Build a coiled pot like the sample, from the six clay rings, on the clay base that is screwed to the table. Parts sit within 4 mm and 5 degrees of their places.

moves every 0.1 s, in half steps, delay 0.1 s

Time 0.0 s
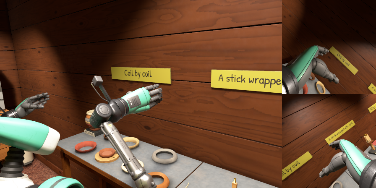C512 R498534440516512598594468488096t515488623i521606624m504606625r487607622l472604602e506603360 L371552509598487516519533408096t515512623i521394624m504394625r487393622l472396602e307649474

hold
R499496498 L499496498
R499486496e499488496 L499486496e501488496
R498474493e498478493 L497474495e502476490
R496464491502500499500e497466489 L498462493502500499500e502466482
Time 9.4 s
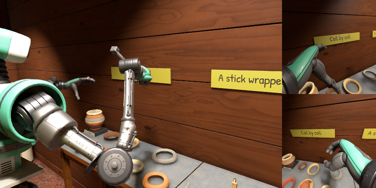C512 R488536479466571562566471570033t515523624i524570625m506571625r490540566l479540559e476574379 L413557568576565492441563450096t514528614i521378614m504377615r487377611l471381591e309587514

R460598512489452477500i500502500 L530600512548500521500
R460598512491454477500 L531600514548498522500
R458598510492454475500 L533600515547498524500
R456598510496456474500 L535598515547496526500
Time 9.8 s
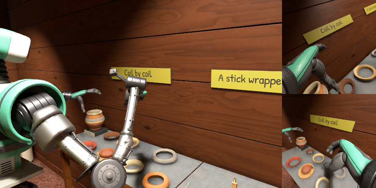C512 R478557481460581544533468589036t515521624i524572625m506572625r490540566l479539560e470581379 L420579571565574517430567474096t514528614i521378614m504377615r487377611l471381591e310590510

R457600508500458475500 L537600516544496530500
R457600508502458476500 L539598516539494533500
R457598506504460474500 L543596517536494536500
R457598506508462475500 L547594518531496541500
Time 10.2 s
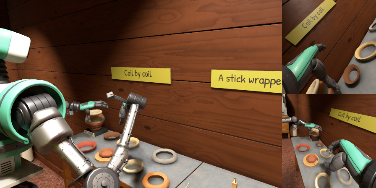C512 R469578483463587532499465594036t515521624i524572625m506572625r490540566l479539560e464587377 L427600575546578542417555490096t514528614i521378614m504377615r487377611l471381591e316592509

R459594506512464478500 L551592519523498547500
R464584505513468481500 L552588522514498551500e589492514
R470568505512476486500 L550576521504502550500e596480520
R479548503509484490500 L546560520494504546500e592464528
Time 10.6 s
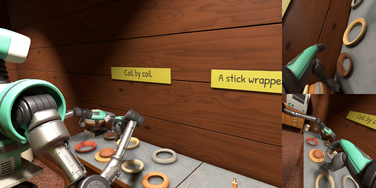C512 R462595484468589532474460588036t515521624i524572625m506572625r490540566l479539560e459591377 L436617579521582553404528496096t514528614i521378614m504377615r487377611l471381591e329592511

R489528501506490493500 L535542515493504535500
R496510501 L520524509494504523500
L512512503495502511500
L506504501497500505500
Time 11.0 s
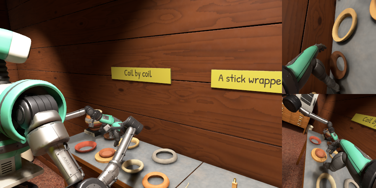C512 R460600484469589533467458585036t515521624i524572625m506572625r490540566l479539560e456594376 L442626582503587549400504498096t514528614i521378614m504377615r487377611l471381591e346584516

L502504500
hold
hold
hold
hold
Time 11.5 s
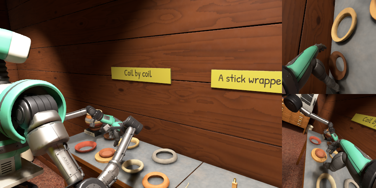C512 R460600484469589533468458585036t515521624i524572625m506572625r490540566l479539560e456593376 L442627582502587548400503498096t514528614i521378614m504377615r487377611l471381591e347584516

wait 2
L497510503500502502500
L494522509501502502500
L495536511
L497546512
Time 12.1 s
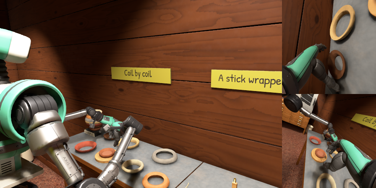C512 R460600484469589533468458585036t515521624i524572625m506572625r490540566l479539560e456593376 L441630583501587549400502499096t514528614i521378614m504377615r487377611l471381591e347583516

L498542508
L499532506
L500518502
hold
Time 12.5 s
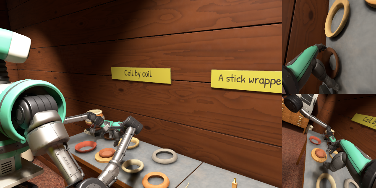C512 R460600484469589533468458585036t515521624i524572625m506572625r490540566l479539560e456593376 L441638585501587549400502499096t514528614i521378614m504377615r487377611l471381591e350583515

hold
Lt501497501i500503502m500504502r500503502l500503503
Lt501493504i500509506m500510506r500509506l500508507
Lt501488507i500512508m500513508r500512508l500511509
Lt501489507i500512508m500512508r500512508l500511508
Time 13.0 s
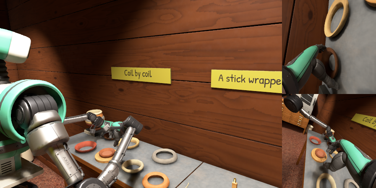C512 R460600484469589533468458585036t515521624i524572625m506572625r490540566l479539560e456593376 L441638585501587549400502499096t515522617i521385619m504386621r487384616l471388597e350583515

Lt500493505i500504503m500512505r500512505l501510507
Lt500503498i500499498m500512502r500512503l501509506
Lt501506495m500506500r500512501l501507504
Lt501488504i500510504m500499500r500502500l500501501
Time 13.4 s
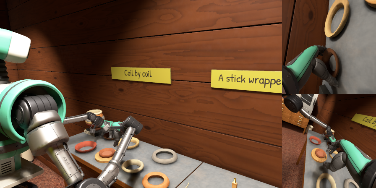C512 R460600484469589533468458585036t515521624i524572625m506572625r490540566l479539560e456593376 L441638585501587549400502499096t515523617i521386619m504397625r487398621l473401605e350583515

Lt500474509i500514507m500498501
Lt500470510i500516507m500502501
Lt501474508r501504501
Lt503477506m500506500r501506501
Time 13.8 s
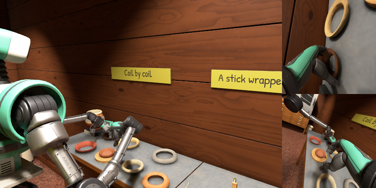C512 R460600484469589533468458585036t515521624i524572625m506572625r490540566l479539560e456593376 L441637585501587549400502499096t513518620i522386621m504394625r487396621l472399604e350583515

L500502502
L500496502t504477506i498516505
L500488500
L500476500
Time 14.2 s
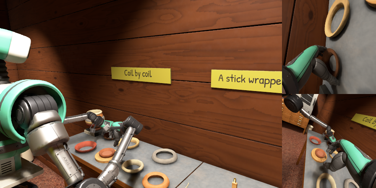C512 R460600484469589533468458585036t515521624i524572625m506572625r490540566l479539560e456594376 L441637585501587549400501499096t517518621i521388621m504395625r487398621l472399604e350583515

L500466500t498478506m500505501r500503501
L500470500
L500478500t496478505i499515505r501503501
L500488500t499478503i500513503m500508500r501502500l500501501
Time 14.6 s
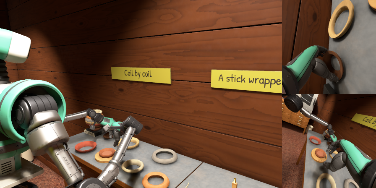C512 R460600484469589533468458585036t515521624i524572625m506572625r490540566l479539560e456593376 L441631585501587549400502499086t515500626i520401626m504399626r487400622l472399604e348583516

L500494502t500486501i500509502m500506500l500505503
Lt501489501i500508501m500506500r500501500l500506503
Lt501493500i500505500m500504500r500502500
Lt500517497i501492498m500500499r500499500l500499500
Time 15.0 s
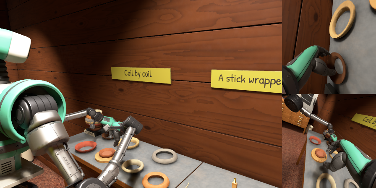C512 R460600484469589533468458585036t515521624i524572625m506572625r490540566l479539560e456593376 L441630585501587549400502499062t516486627i520411627m504406626r488402622l472404607e348582516

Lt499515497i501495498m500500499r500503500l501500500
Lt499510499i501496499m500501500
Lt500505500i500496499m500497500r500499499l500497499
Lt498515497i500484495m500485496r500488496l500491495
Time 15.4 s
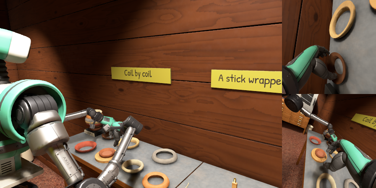C512 R460600484469589533468458585036t515521624i524572625m506572625r490540566l479539560e456593376 L441630585501587549400502499079t515499625i521405626m504406625r488404622l473404606e348582516

Lt502525491i500477490m500478493r500481494l499482488
Lt501525490m500476491r500478491l499480485
Lt500517491i500486492r500484493
Lt496507495i500493496m500492496r500491495
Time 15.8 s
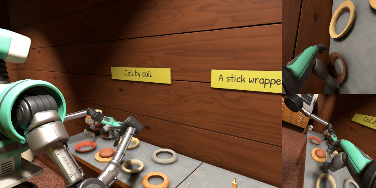C512 R460600484469589533468458585036t515521624i524572625m506572625r490540566l479539560e456593376 L441630585501587549400502499096t516526616i521382616m504380617r488381613l473386595e348582516

Lt499502497l499495495
Ll499497497
Ll499497497
Ll499497497
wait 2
L489500501
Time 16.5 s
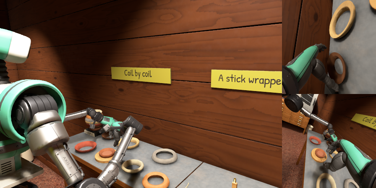C512 R460600484469589533468458585036t515521624i524572625m506572625r490540566l479539560e456593376 L441630585501587549400502499096t513527614i521378614m504378615r488377611l472383593e348582516

L481504503
L480518505
L484532506
L492534506
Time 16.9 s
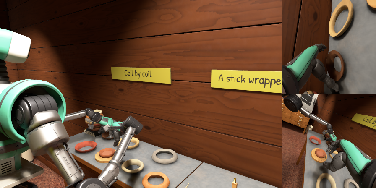C512 R460600484469589533468458585036t515521624i524572625m506572625r490540566l479539560e456593376 L438633586501587549400502499096t513527614i521378614m504378615r488377611l472383593e346584516

L497526503
L500512500
L500504500
hold
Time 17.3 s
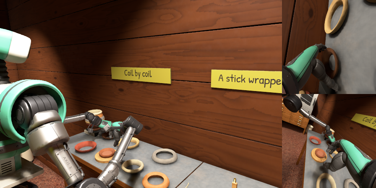C512 R460600484469589533468458585036t515521624i524572625m506572625r490540566l479539560e456593376 L437638587501587549400502499096t513527614i521378614m504378615r488377611l472383593e347584515

Lt502496503i500505504m500506504r500505504l500506505
Lt502490507i500511508m500511508r500511508l500511509
Lt502489507i500512508m500512508r500512508l500511508
Li500513507m500512506r500513507l500510506
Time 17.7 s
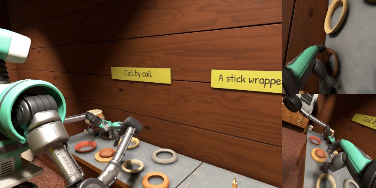C512 R460600484469589533468458585036t515521624i524572625m506572625r490540566l479539560e456593376 L438638587501587549400502499096t515520619i521386620m504387622r488386618l472393601e347584515

Lt501499501i500501500m500513503r500513504l500510506
Lt500508494m500512502r500512502l500506504
Lt500506496i500502501m500498500r500503500l500499500
Lt499487504i500507503m500497500r500499500
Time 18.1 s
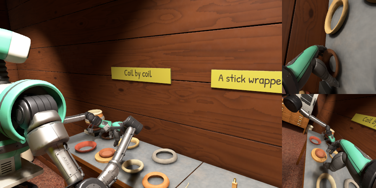C512 R460600484469589533468458585036t515521624i524572625m506572625r490540566l479539560e456593376 L437638587501587549400502499096t515526616i521388620m504397625r488399622l472402606e347584515

Lt500477508i500511504m500499500l500496498
Lt500474509i500512504m500504501r500500501
Lt502479506i499513504m500504500r500504501
Li499514504m500505500
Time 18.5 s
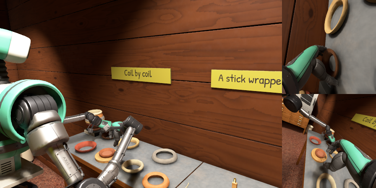C512 R460600484469589533468458585036t515521624i524572625m506572625r490540566l479539560e456593376 L437637587501587549400502499096t514518620i521389622m504393625r488395622l472398604e347584515

Lt503483505
Lt501485504i499513505m500506501
L500498498
L500492498t501485503i499515505r501505501
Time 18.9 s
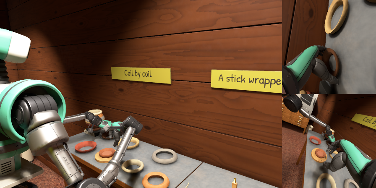C512 R460600484469589533468458585036t515521624i524572625m506572625r490540566l479539560e456593376 L437637587501587549400501499096t515516621i521387621m504393624r487396622l472398604e347584515

L500482500
L500470502t498486503
L500468500
L500474500t495487502i500516505m501506501r501505501
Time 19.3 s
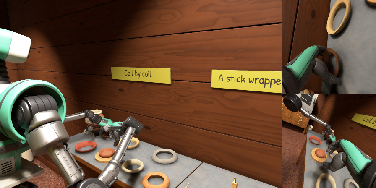C512 R460600484469589533468458585036t515521624i524572625m506572625r490540566l479539560e456593376 L437633587501587549400502499096t518515622i521388621m503393625r487396622l472398604e346583516

L500482500
L500488500
hold
hold
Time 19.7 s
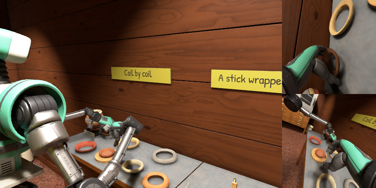C512 R460600484469589533468458585036t515521624i524572625m506572625r490540566l479539560e456593376 L437630587501587549400502499096t516515622i522388621m504392625r488396621l472398604e345583517

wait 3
Li499517505m500507501r501506501
hold
hold
L505494489502504500500
L511490474502506500500
L518486453501510502500
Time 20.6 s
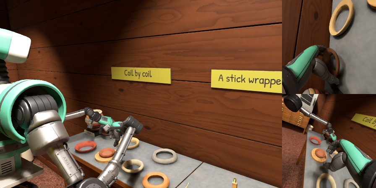C512 R460600484469589533468458585036t515521624i524572625m506572625r490540566l479539560e456593376 L438630585502587550400502501096t516515622i522389621m504392625r488396621l472398604e344584516

L523484436501514502500
L527482416501516502500
L527480404501518502500
L522482396501518502500i499517505
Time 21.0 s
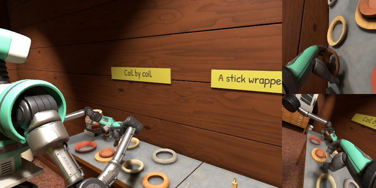C512 R460600484469589533468458585036t515521624i524572625m506572625r490540566l479539560e456593376 L442627573505586550400500509096t516515622i522389621m504392625r488396621l472398604e343587514

L515486392501518502500
L507488390500518502500
L499492390500516502500
L492496393500514502500
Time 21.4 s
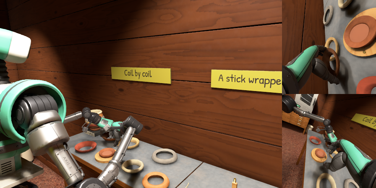C512 R460600484469589533468458585036t515521624i524572625m506572625r490540566l479539560e456593376 L445623548511586550403499524096t516515622i522389621m504392625r488396621l472398604e337593509

L491502397500514502500
L493510407498512501500
L494516424498508500500
L498520450500504500500
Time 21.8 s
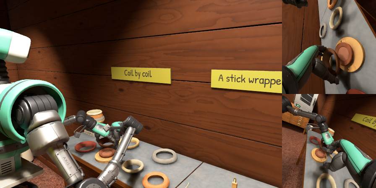C512 R460600484469589533468458585036t515521624i524572625m506572625r490540566l479539560e456593376 L443624527515586548405498532096t516515622i522389621m504392625r488396621l472398604e332597503

L499518473m499507501r502506501
L502510486
L500506492
hold
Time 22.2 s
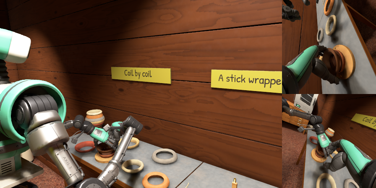C512 R460600484469589533468458585036t515521624i524572625m506572625r490540566l479539560e456593376 L443627521516586549406498533096t516515622i522389621m504392625r488396621l472398604e331599501

hold
hold
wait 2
L502502499496500499500
L503504497494500499500
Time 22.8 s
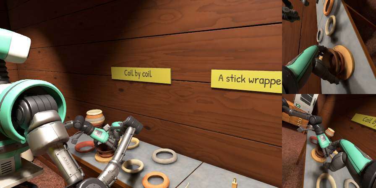C512 R460600484469589533468458585036t515521624i524572625m506572625r490540566l479539560e456593376 L443628521516586548406498533096t516515622i522389621m504392625r488396621l472398604e331599501

L503508497
L500510498497500497500
hold
hold
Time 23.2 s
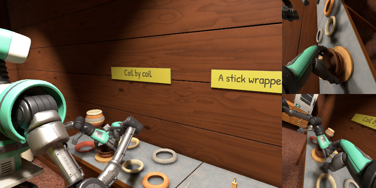C512 R460600484469589533468458585036t515521624i524572625m506572625r490540566l479539560e456593376 L444630520517587545406501533096t516515622i522389621m504392625r488396621l472398604e331599501

hold
L500500500t498493501i500508503m500504500r501503501
Lt499500500i500500501m500500501r500500501
Lt500501500i500499500m500499500r500499500l500499500
Lt500502500i500500499m500498499r500498500l500498499
Li500498498m500497498r500497499
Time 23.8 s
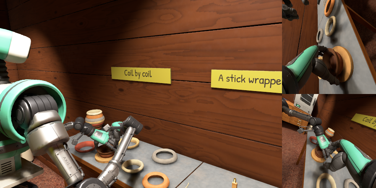C512 R460600484469589533468458585036t515521624i524572625m506572625r490540566l479539560e456593376 L444630521517587545406501533096t516519620i522385620m504392625r488395622l472398604e331599501

Lt501498501i500496497m500497498r500497499l500497498
Lt501502498i499493493m500492495r500491495l500492494
Lt500510493i499488487m500490493r500490494l500487490
Lt499512491i499487487m500490493r500486491
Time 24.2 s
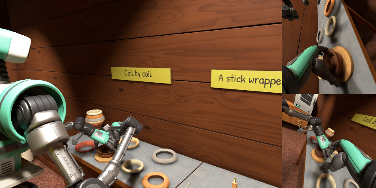C512 R460600484469589533468458585036t515521624i524572625m506572625r490540566l479539560e456593376 L444630521517587545406501533096t517521619i521381617m504386621r488389619l473394601e331599501

Lt500507494i500493493m500493495r500492494
Lt499500499i500500501m500497498r500494496
Li500504504l499496496
Li500505505
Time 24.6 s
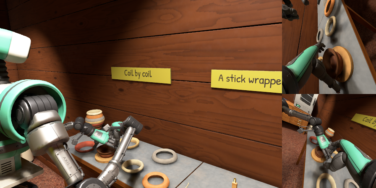C512 R460600484469589533468458585036t515521624i524572625m506572625r490540566l479539560e456593376 L444630521517587545406501533096t516530613i521373609m504377615r488378612l472385594e331599501

Li500505504
hold
hold
L499488498
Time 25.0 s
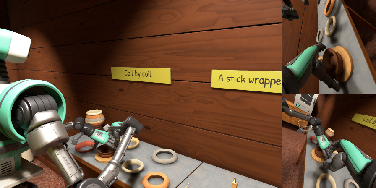C512 R460600484469589533468458585036t515521624i524572625m506572625r490540566l479539560e456593376 L443630521517587545406501533096t515529614i521378613m504377615r488377611l472384593e331599501

L499476496
L498460491
L497452489
L496458491
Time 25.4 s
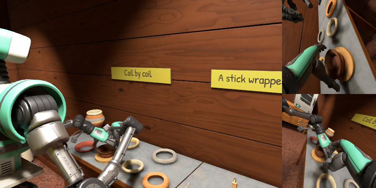C512 R460600484469589533468458585036t515521624i524572625m506572625r490540566l479539560e456593376 L443624519517587545406501533096t515529614i521378614m504377615r488377611l472384593e332598502

L498470493
L499484498
hold
L500498500
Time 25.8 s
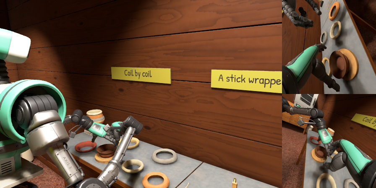C512 R460600484469589533468458585036t515521624i524572625m506572625r490540566l479539560e456593376 L443619518517588545406501533096t515529614i521378614m504377615r488377611l472384593e332598503

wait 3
Lt500499500i500501501
Lt500496503i501504504m500503502r499509503l499498499
Lt500491506i502510508m501508505r499543505l501519511
Lt498487508i503514509m502513508r501575481l504558509
Lt501488507i502512507m502513508r503569456l507575482
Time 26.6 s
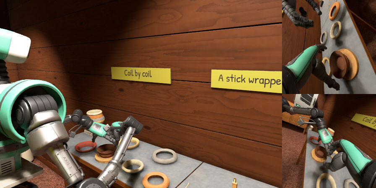C512 R460600484469589533468458585036t515521624i524572625m506572625r490540566l479539560e456593376 L443618518517587545406501533096t515525616i522382617m504380617r487391616l472386595e332598503

Lt503492504r502539451l505555459
Lt501496502r501510472l503522459
Lr501501494l500502481
Li500501500r500500498l501500496
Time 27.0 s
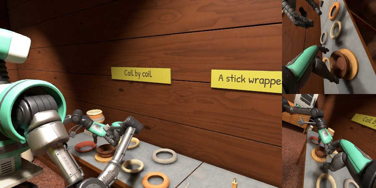C512 R460600484469589533468458585036t515521624i524572625m506572625r490540566l479539560e456593376 L443618518517587545406501533096t516513623i524393624m506393625r490460568l478461564e332598503

R494502499 L495494503t499495501i500509501m500506500r500500498l501500497
R482504498 L486484505497498497500t500489501i500514501m500512500
R465510499 L472470512491494494500t500485501i500515501m500513500
R448516503 L456460518484488490500t500486500i500513500m500513500
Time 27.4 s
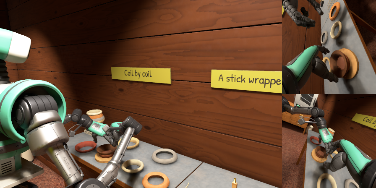C512 R458601484469589533468458585036t515521624i524572625m506572625r490540566l479539560e454594375 L441616519518588544405503532087t515505624i524405625m506402625r490460567l479461560e330598503

R430524515 L440456524479484486500t500487500i500512500m500512500
R420530531 L429456527477482486500t500487500i500512500m500512500
R418532545 L424464530475480485500t500486500i500512500m500512500e432502485
R424532555 L424474532473478483500t500488500i500505500m500512500
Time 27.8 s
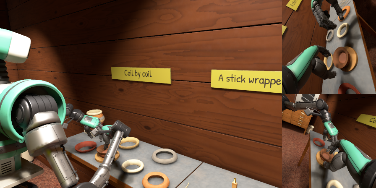C512 R443606489469589533468458585036t515521624i524572625m506572625r490540566l479539560e450598377 L428607524522592532403516520055t515488624i524420625m506417625r490460566l479461560e317598502

R428532562 L424486532473478483500t500497500i500505500m500505500
R431534567e470530561 L424494532473480483500t500498500i500503500m500505500
R436534573e466528568 L424504532473480483500t500501500i500501500m500501500
R440532575e468524570 L424516532473480483500t500494499i500503499m500504499r500500498l500500499
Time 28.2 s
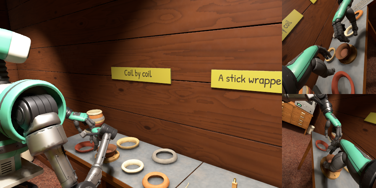C512 R428613502469589532467458585036t515521624i524572625m506572625r490540566l479539560e444603390 L413605531530594517405530500040t515481624i524427625m506425625r490460566l479461560e300597496

R447532579e469518573 L424532532473480483500t500501500i500501500m501500500r500500499l500501500
R452532583e470512577 L424550532473480483500t500494499i500504499m500503499r500500499l500500499
R461530581e473506574 L431560528477480484500t500500501i500500501m500500501r500500501l500500501
R469526573e483500566 L445568523482484489500t500495500i500501500m500502500r501500500l501500500
